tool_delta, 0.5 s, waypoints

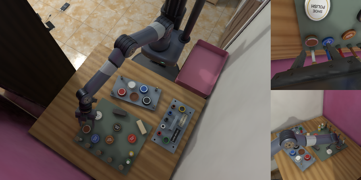R -279 1039 154, -9 83 -55, 99 0 -16, 66. Base. Camera 1116, 1 94 34, 100 -1 0

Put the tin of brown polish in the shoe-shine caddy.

R492487521503500503500 B500500500
